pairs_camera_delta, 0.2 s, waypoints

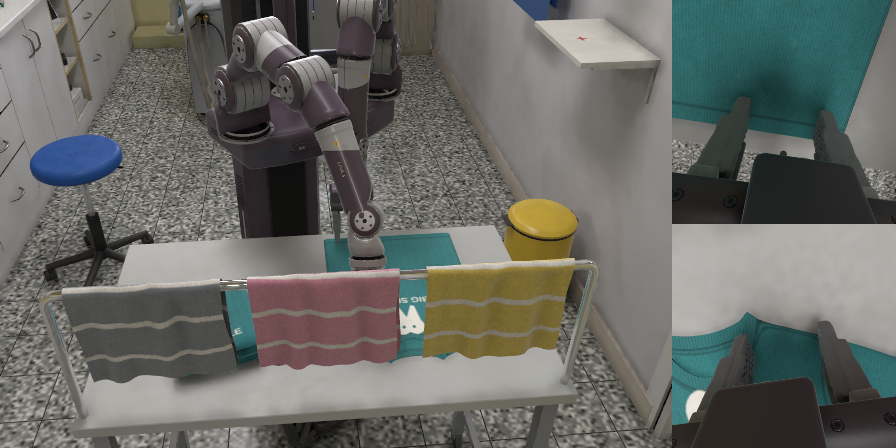R 65 211 1206, 5 99 13, -100 5 -6, 56. L 37 24 1486, 2 89 45, -100 6 -6, 56. Base. Camera 1696, -1 -82 -57

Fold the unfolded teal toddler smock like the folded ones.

R: position x=+0 y=+1 z=+1 | L: position x=-1 y=+1 z=+1 rotation rx=+0.1 ry=-0.1 rz=+0.0 | base forward=+0 left=+0 turn_left=+0.0
